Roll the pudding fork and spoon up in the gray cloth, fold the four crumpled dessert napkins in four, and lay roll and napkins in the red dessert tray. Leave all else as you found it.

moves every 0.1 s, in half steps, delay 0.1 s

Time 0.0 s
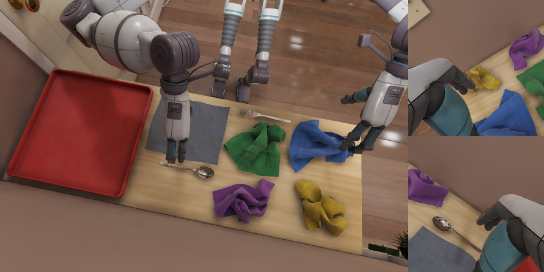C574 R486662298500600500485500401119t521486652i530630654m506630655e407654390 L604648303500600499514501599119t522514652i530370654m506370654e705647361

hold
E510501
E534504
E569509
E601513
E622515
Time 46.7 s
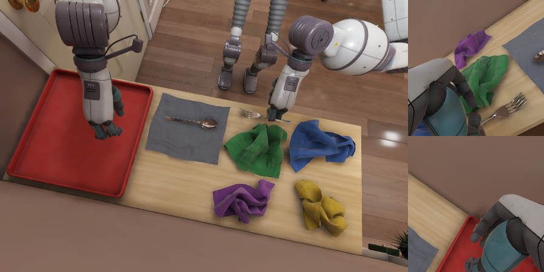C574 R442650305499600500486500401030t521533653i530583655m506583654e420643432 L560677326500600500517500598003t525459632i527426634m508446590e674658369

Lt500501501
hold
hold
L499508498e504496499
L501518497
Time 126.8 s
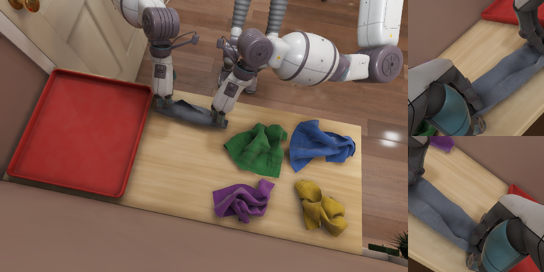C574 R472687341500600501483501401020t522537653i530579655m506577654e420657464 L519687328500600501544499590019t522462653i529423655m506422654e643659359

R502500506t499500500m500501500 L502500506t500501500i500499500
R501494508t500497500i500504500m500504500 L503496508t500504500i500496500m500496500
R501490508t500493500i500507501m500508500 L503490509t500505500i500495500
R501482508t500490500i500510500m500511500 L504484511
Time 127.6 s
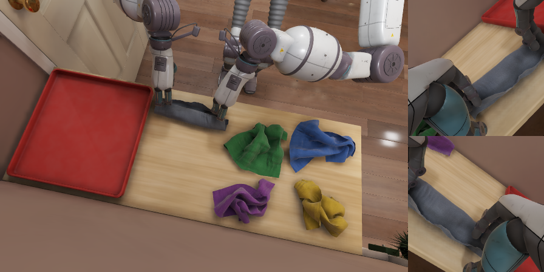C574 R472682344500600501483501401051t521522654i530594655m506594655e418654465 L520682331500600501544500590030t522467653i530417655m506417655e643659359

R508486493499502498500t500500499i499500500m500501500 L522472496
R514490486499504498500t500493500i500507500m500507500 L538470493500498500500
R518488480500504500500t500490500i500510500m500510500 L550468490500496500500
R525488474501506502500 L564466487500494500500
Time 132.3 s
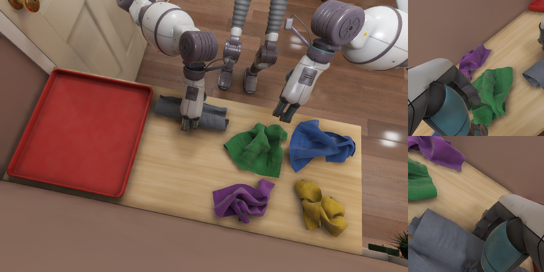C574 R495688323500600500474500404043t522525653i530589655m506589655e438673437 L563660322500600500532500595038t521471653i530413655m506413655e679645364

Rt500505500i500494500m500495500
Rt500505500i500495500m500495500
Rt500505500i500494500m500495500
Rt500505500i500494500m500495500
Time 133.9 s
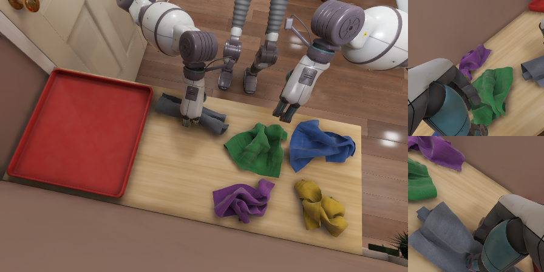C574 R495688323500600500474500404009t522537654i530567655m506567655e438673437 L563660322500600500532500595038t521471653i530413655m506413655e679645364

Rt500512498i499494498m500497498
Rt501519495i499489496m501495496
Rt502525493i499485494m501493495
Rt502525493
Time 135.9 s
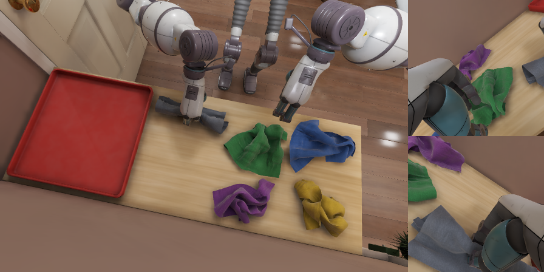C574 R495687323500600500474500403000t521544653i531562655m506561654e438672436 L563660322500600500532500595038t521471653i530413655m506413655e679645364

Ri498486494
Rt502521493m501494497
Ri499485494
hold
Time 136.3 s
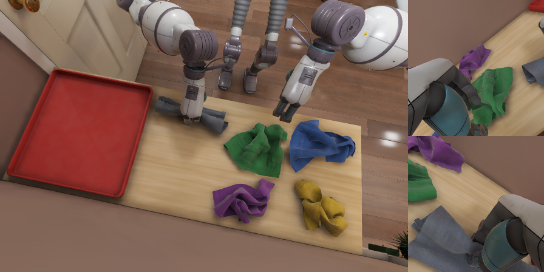C574 R495687323500600500474500403000t521544653i531562655m507561654e438672436 L563660322500600500532500595038t521471653i530413655m506413655e679645364

hold
hold
hold
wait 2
R498504501
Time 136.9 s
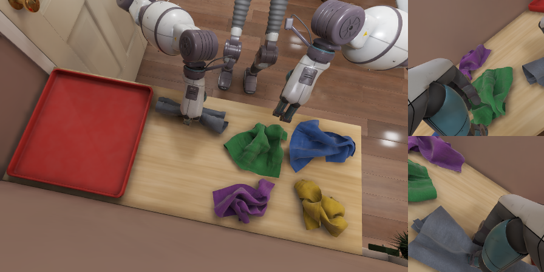C574 R495687323500600500474500403000t521544653i529563655m506560654e438672436 L563660322500600500532500595038t521471653i530413655m506413655e679645364

R498502501
R497498499
R500494500e494492496
R500488500
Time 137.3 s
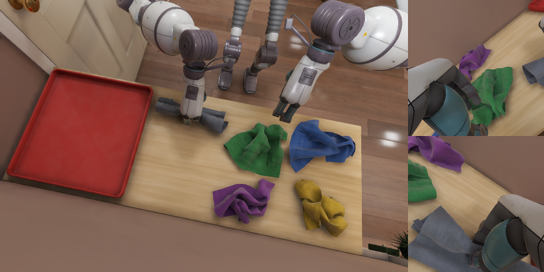C574 R495687323500600500474500403000t521544653i529563655m506560654e438672436 L563660322500600500532500595038t521471653i530413655m506413655e679645364

R500486500
R500486500
R500488500
R500488500
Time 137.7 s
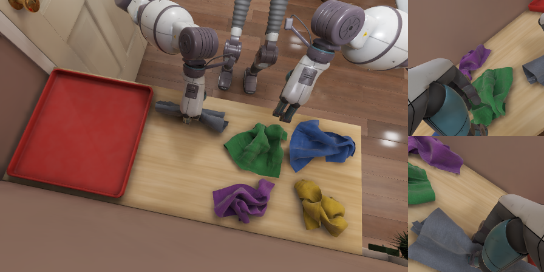C574 R495684323500600500474500404000t521544653i529563655m506560654e437671435 L563660322500600500532500595038t521471653i530413655m506413655e679645364

R500488500
R500492500
R500494500
hold
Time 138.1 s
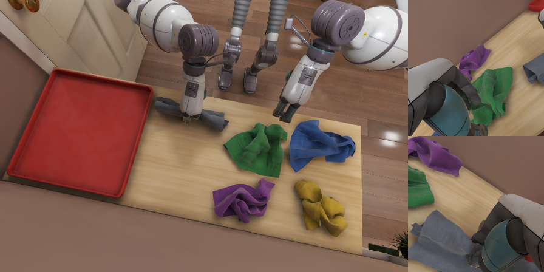C574 R495682323500600500474500404000t521544653i529563655m506560654e437670434 L563660322500600500532500595038t521471653i530413655m506413655e679645364

hold
hold
hold
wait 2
R500502500
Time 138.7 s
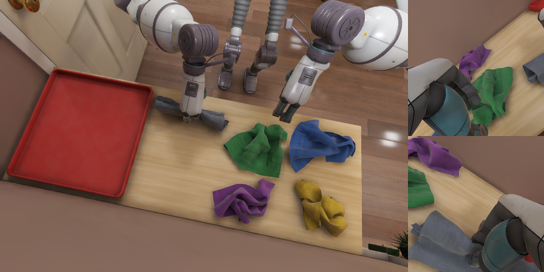C574 R495682323500600500474500404000t521544653i529563655m506560654e437670434 L563660322500600500532500595038t521471653i530413655m506413655e679645364

R500506500
R500510500
R500510500
R500510500
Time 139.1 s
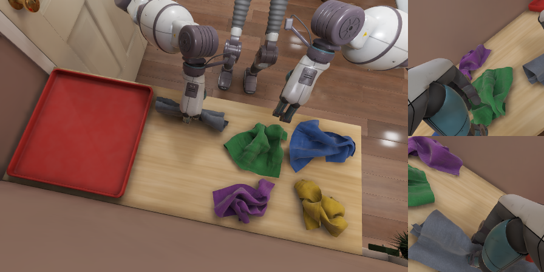C574 R495683323500600500474500404000t521544653i529563655m506560654e437671435 L563660322500600500532500595038t521471653i530413655m506413655e679645364

R500512500
R500512500
R500510500
R498508501
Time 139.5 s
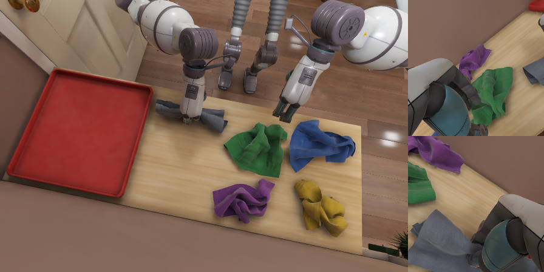C574 R495685323500600500474500403000t521544653i529562655m506560654e437671435 L563660322500600500532500595038t521471653i530413655m506413655e679645364

R498506501m500495497
Rt502515495i500491496m500499498
Rt501507498i501501499m500507500
Rt501501500i501509500m500511501
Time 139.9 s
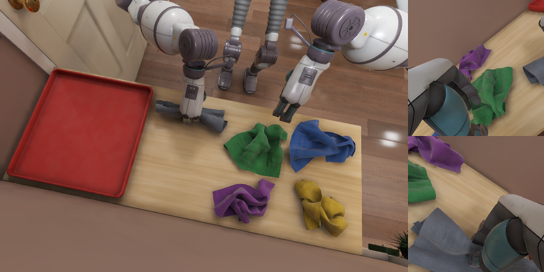C574 R495686323500600500474500403000t521545653i529563655m506560653e437672436 L563660322500600500532500595038t521471653i530413655m506413655e679645364

R500502500t500499501i500510501m500511502
Ri500507499m500508501
Rm500503500
Rt500497500i500503500m500503500
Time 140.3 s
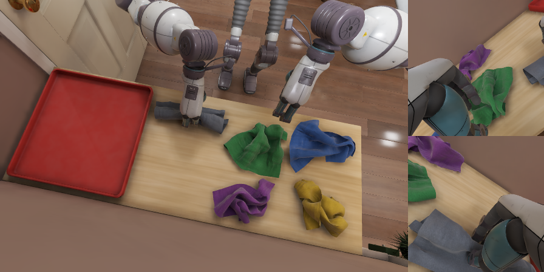C574 R495686323500600500474500404007t521544654i530572655m506572655e438672436 L563660322500600500532500595038t521471653i530413655m506413655e679645364

Ri500502501
hold
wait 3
Rt501496500i500503500m500504500
hold
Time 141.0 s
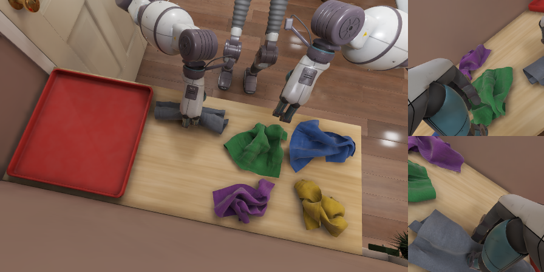C574 R495686323500600500474500404012t521542653i530574655m506574655e438672436 L563660322500600500532500595038t521471653i530413655m506413655e679645364

Rm500503500
Rt500499500
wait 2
Rt500497500i500503500m500503500
hold
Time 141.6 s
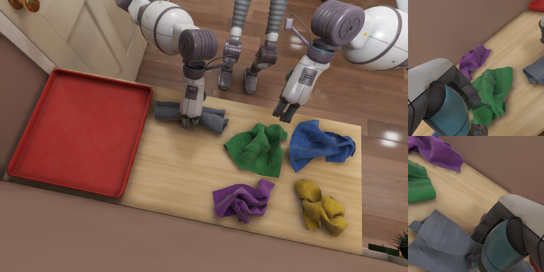C574 R495686323500600500474500404019t522538653i530577655m506578655e437672436 L563660322500600500532500595038t521471653i530413655m506413655e679645364

hold
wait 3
Rt500497500i500504500m500503500
R501500502
hold
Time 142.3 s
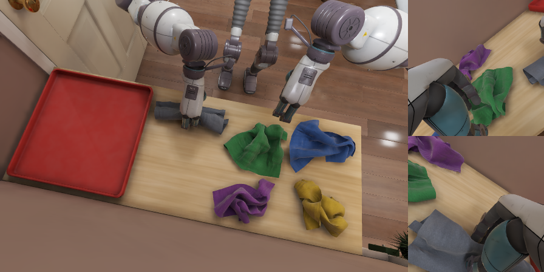C574 R495686323500600500474500404026t521535653i530581655m506581655e437672436 L563660322500600500532500595038t521471653i530413655m506413655e679645364

hold
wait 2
Rt500497500i500503500m500503500
hold
Rt500497500
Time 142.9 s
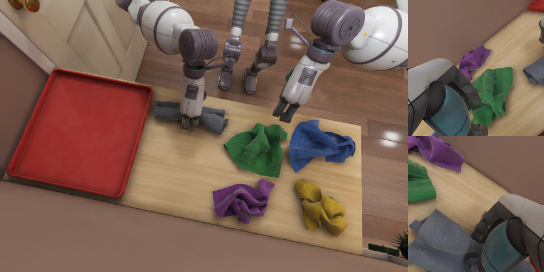C574 R495686323500600500474500404033t521531653i530585655m506585655e437672436 L563660322500600500532500595038t521471653i530413655m506413655e679645364

hold
hold
hold
Rt500496500i500503500m500504500
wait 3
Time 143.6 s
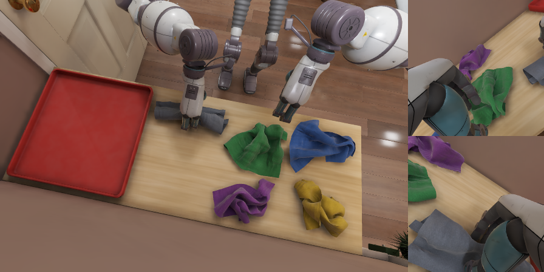C574 R495686323500600500474500404042t521527653i530589655m506589655e437672436 L563660322500600500532500595038t521471653i530413655m506413655e679645364

hold
hold
Rt501497500i500503500m500503500
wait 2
Rt500499500
hold
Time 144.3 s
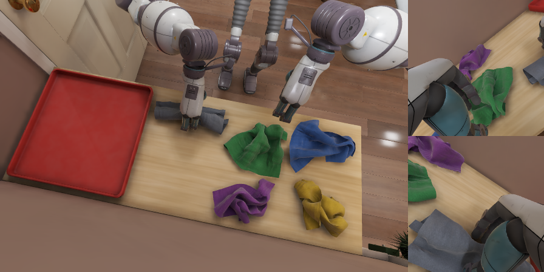C574 R495686323500600500474500404049t522523653i530593655m506593655e437672436 L563660322500600500532500595038t521471653i530413655m506413655e679645364

hold
R496494501t500496500i500504500m500504500
R492486501t500495500i500505500m500505500
R487474500t500495500
R484466502
R480460503
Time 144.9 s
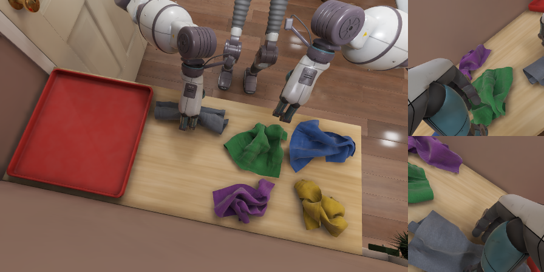C574 R494684323500600500474500404058t521519653i530597655m506598655e437671436 L563660322500600500532500595038t521471653i530413655m506413655e679645364

R480460503
R484466502
R486474503
R492484501
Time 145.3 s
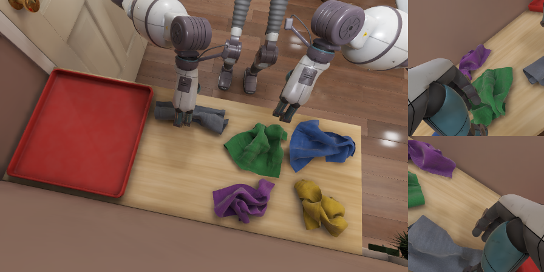C574 R490676324500600500474500404059t521518653i530598655m506598655e434667435 L563660322500600500532500595038t521471653i530413655m506413655e679645364

hold
hold
hold
hold
R494500502500498500500 L489504500t500501500i500499500m500499499
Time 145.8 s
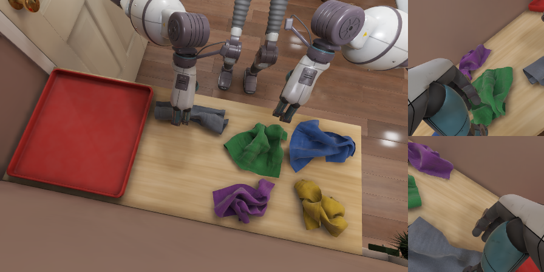C574 R489674324500600500474500404059t521518653i530598655m506598655e433667435 L563660322500600500532500595038t521471653i530413655m506413655e679645364

R491500503t500496500i500504500m500504500 L480506499t500505500i500496500m500495500
R484502504500498500500t500494500i500507500m500506500 L469510496500502500500t500508500i500492500m500492500
R481502505500498500500 L464512494500504500500t500511500i500490500m500489500
R476502505500498500500 L459516494t500511500i500489500m500489500
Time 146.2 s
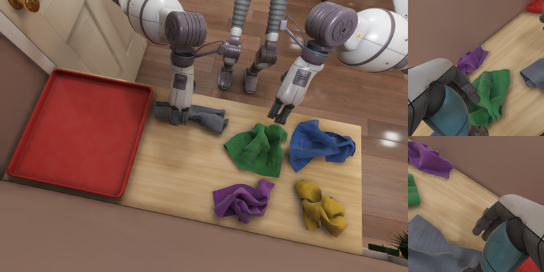C574 R487674324500600500475500403068t521514653i530602655m506602655e432666436 L559662322500600500533500595049t521476653i530407655m506407655e676646362

R476500505500496500500 L456516495501504502500t500510500i500490500m500490500e465506487
R476500505e480484520 L451516494501504502500
R473500508500496500500 L449516493500506500500
R471500508500496500500 L447518494500506500500
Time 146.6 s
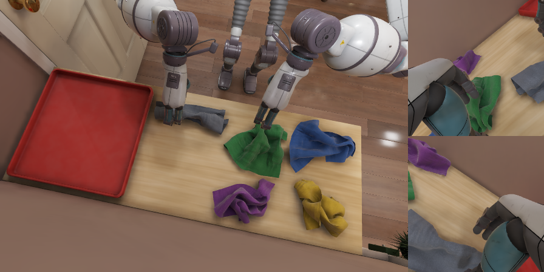C574 R482674325499600500477500403071t521512653i530604655m506604655e429664440 L550665321500600500535500594071t521487653i530396655m505396655e669648360

R471502508500496500500 L445520495
R470500507500496500500 L447520494498504501500
R472500506499496498500 L445520495498506501500
R472502506499496498500 L447518494
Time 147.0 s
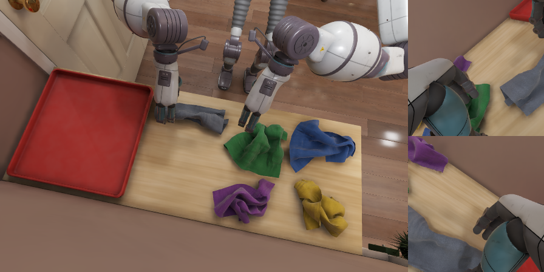C574 R476674327499600500480500402071t521512653i530604655m506604655e425661445 L539669319500600500538500592071t521488653i530396655m505396655e659650357

R472502506 L449518493501504502500e458502490
R473502508500496500500 L450516493501504502500
R475500507 L453516494500504500500
R479500506500498500500 L457516494500504500500
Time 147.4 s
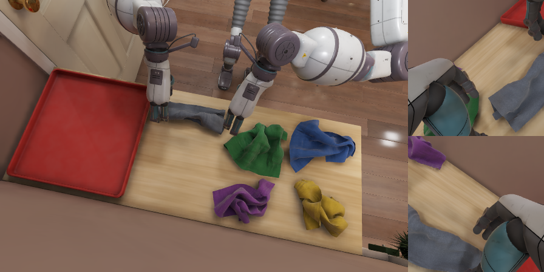C574 R471675328500600500483500401071t521512653i530604655m506604655e422658450 L528673318500600501541499591072t521488653i530396655m506396655e650651355

R480500503500498500500 L462512495498504501500
R482502504 L470510494
R486500503500498500500 L474508499499502503500
L485506499
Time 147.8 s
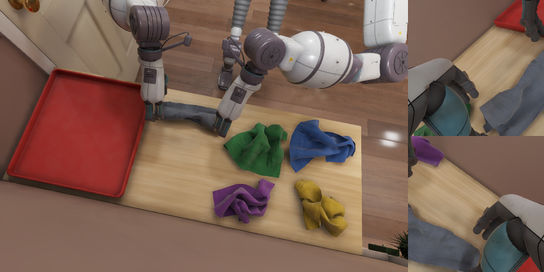C574 R467675329500600500484500401071t521512653i530604655m506604655e420656453 L521675317500600500543500590072t521488653i530396655m506396655e643652355

R498500501
L500500500500500500500
hold
hold
R496500495496500501500 L496502501496500501500
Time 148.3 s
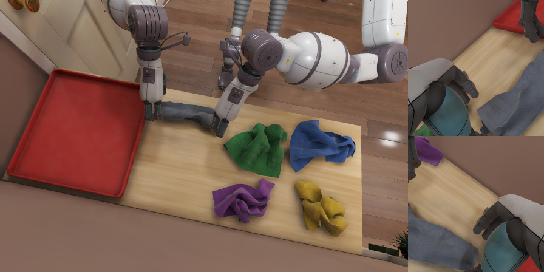C574 R466675329500600500484500401071t521512653i530604655m506604655e420655454 L520676317500600500544500590072t521488653i530396655m506396655e642653355

R492502490492498501500 L492504501492500503500
R488504485488498502500 L488506502489498504500
R486504484485500501500 L484508504486498507500
R485506482484500502500 L482510504484498508500
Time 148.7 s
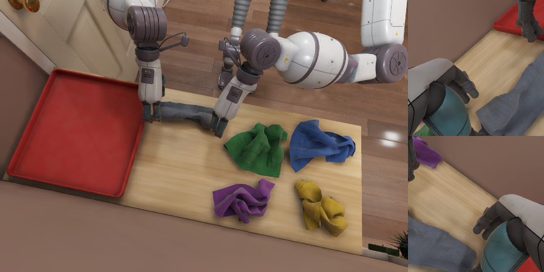C574 R465675327499600495485495401071t521512653i530604655m506604655e420656455 L518676317498600496543505590072t521488653i530396655m506396655e642654355

R485506482482498502500 L484510504484498508500e501512508
R487506483484498504500 L484508504485498506500e498508505
R488506485486500503500 L486510503487498505500
R491508488488500502500 L488512502491498505500
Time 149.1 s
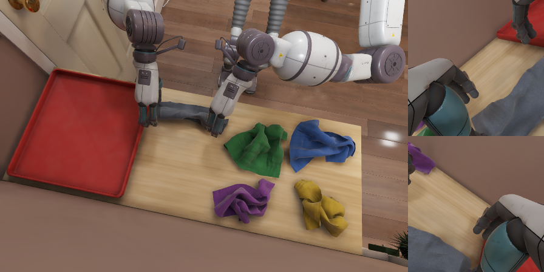C574 R462676323498599484486484402071t521512653i530604655m506604655e420657459 L515678317493599485541516590072t521488653i530396655m506396655e642657357

R493510492492500501500 L492514501493498505500
R497514497 L496514501
R498518501 L500518500
R501526502 L500520500
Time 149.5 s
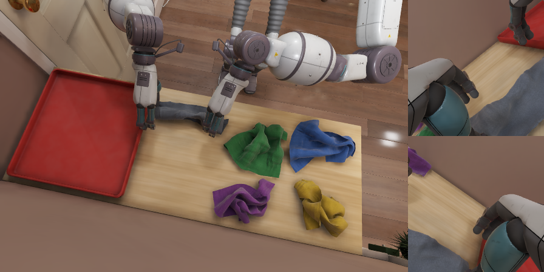C574 R460678321497598478486478403071t521512653i530604655m506604655e421658461 L513681317491598480540522589072t521488653i530396655m506396655e641659359

R501528502 L500520500
R501528502 L500518500
R501522502 L500514500
R501514502 L500510500
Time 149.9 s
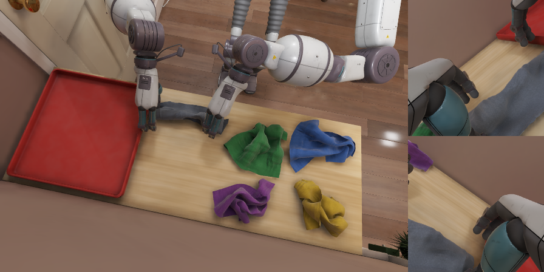C574 R460683322497598478486478403071t521512653i530604655m506604655e422660463 L513684317491598480540522589072t521488653i530396655m506396655e642661360

hold
hold
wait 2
R499502498 L500504500
R499504498 L500506500
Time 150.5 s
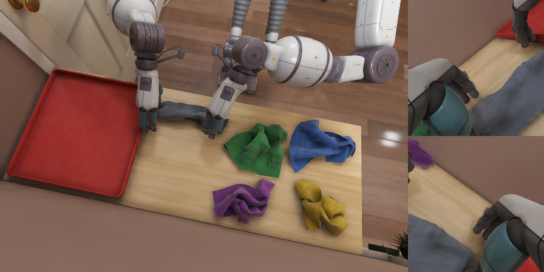C574 R461685322497598478486478403071t521512653i530604655m506604655e422661464 L513686317491598480540522589072t521488653i530396655m506396655e642662360

R499506498 L499508498
R500506500 L499506498
R500506500 L499506498
R499506498
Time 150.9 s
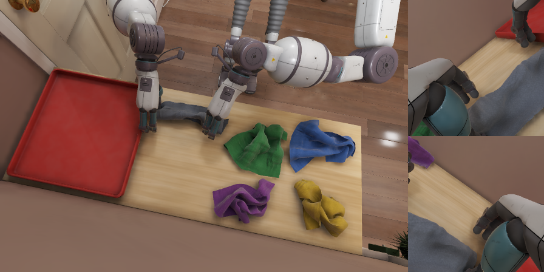C574 R461686322497598478486478403071t521512653i530604655m506604655e422661464 L513687317491598480540522589072t521488653i530396655m506396655e642662361

Rt500499500
L499506498
R499506498 Lt500501500
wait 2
Rt501499500 Lt501501501
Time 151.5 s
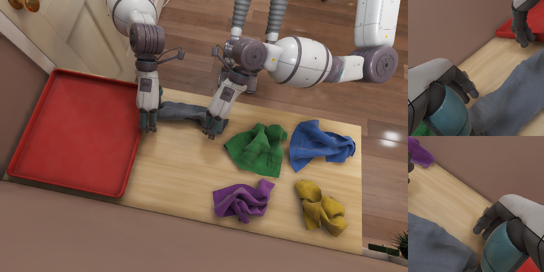C574 R461686322497598479486479403072t521512653i530604655m506604655e422661463 L513687317491598480540522589072t521488653i530396655m506396655e642662361

R500506500
R501506502 L500508500
R501506504 L501508504t501501500
R503506508t501498500i500500499 L500508506
R502508510t501497500 L501508508
R502508512 L499508509t501504500
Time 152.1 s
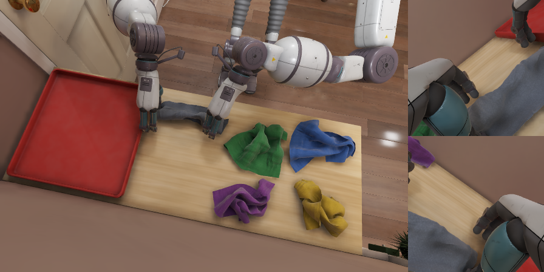C574 R461686322497598479486478403070t521514653i530604655m506604655e422661464 L513687318491598481540521589070t521486653i530396655m506396655e642662361

R503508514t501495500 L500508511
R503508514t501494500 L500508513t501506500
R503508514t501493500 L502508512t501507500
R502510512t500492500 L502508510t501508500
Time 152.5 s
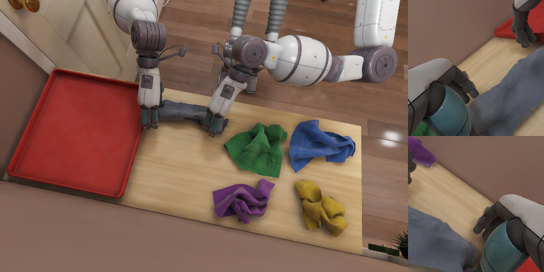C574 R461686325497598479486478403068t522515653i530604654m506604655e422661466 L513687319491598480540522589068t521485653i530396655m506396655e642663361

R504510511t500492500 L501510508t501509500
R504510511t500491500 L499510509
R503510509 L501510508t501509500
Rt500490500
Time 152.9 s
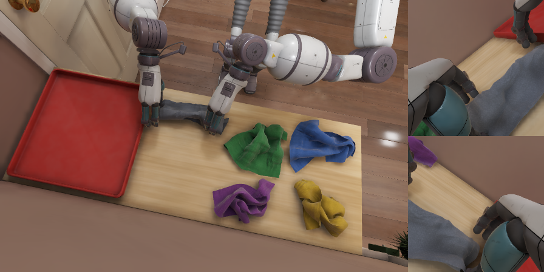C574 R462686327497598479486478403069t522515653i530604654m506604655e421660468 L514687321491598480540522589069t521486653i530396655m506396655e642664362

Lt501510500
Rt499490500
hold
Lt501510500
Rt499491500
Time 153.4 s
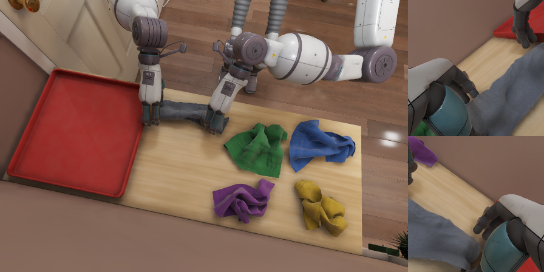C574 R462686328497598479486479403072t522511653i530604654m506604655e421660468 L514687322491598480540522589072t522488653i530396655m506396655e642664362

hold
hold
Rt500493500
Lt500507499
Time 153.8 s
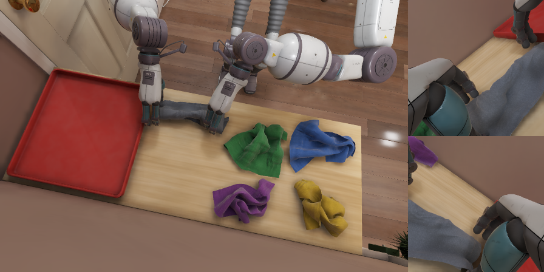C574 R462686328497598479486479403074t521510653i530604654m506604655e421660468 L514686322491598481540521589073t522489653i530396655m506396655e642664362

R498512501t500495500
hold
Rt499496500 L498510501
Lt500505500
Rt499497500 Lt500504501
R500508500t500501500i500496500m500496499 L499506503t500498501i500503500m500503500
R499502503t500506500i500493500m500493499 L499502504t500493501i500506500m500507500
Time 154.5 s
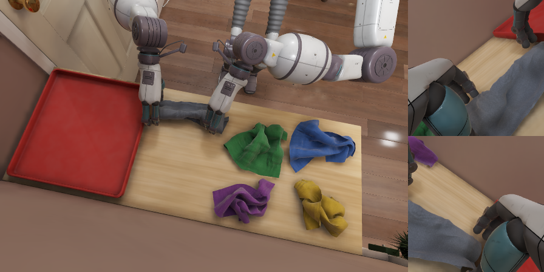C574 R462686328497598479486479403074t522510653i530604654m506604655e421660468 L514687322491598481540521589075t521491653i530396655m506396655e642664362

R499496504t500509500i500490500m500490500 L499494504t500490500i500510500m500510500
R500486506t500512500i500489500m500489500 L502486506t501490500i500511500m500511500
R503482508t500511500i500489500m500489500 L501480508t500490500i500512500m500511500
R501482508t500510500i500489500m500489500 L501484508t500490500i500511500m500511500
